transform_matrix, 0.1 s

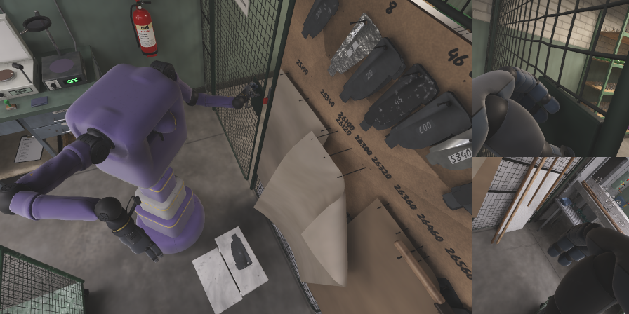R 419 -480 1425, 1 0 -100, 94 -34 1, 83, tips 17 -11 104, 26 92 107, 7 92 107. L 414 635 1192, 56 66 -49, 62 -73 -28, 40, tips 17 -13 105, 26 -68 106, 7 -68 106. Camera 739 -614 2338, -18 53 -83, 92 39 5
right matrix: 0.336 0.942 0.009 0.419 0.942 -0.336 0.005 -0.480 0.007 0.007 -1.000 1.425; gripper: 0.083; thumb: 0.017 -0.011 0.104; index: 0.026 0.092 0.107; middle: 0.007 0.092 0.107
left matrix: 0.544 0.621 0.565 0.414 0.150 -0.734 0.662 0.635 0.826 -0.275 -0.493 1.192; gripper: 0.040; thumb: 0.017 -0.013 0.105; index: 0.026 -0.068 0.106; middle: 0.007 -0.068 0.106

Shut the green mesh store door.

right matrix: 0.336 0.942 0.008 0.419 0.942 -0.336 0.005 -0.480 0.008 0.006 -1.000 1.425
left matrix: 0.524 0.627 0.576 0.426 0.159 -0.737 0.657 0.646 0.837 -0.252 -0.486 1.192; index: 0.026 -0.069 0.107
